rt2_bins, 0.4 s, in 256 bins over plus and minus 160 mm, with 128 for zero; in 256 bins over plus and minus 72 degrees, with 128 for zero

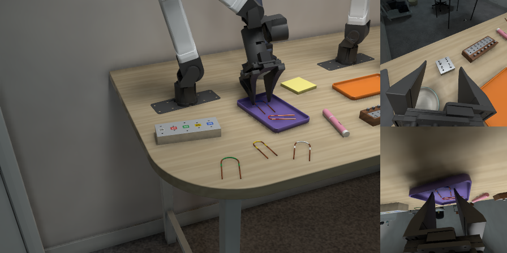R 184 -125 18, 60 -8 -80, 12 99 0, 45. L 382 312 82, 72 -50 -48, -64 -74 -20, 75. Camera 1068 -732 571, -79 34 -51, 42 91 -4

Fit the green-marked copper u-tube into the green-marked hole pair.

0 130 124 138 127 128 126 122 128 128 128 128 128 128 0
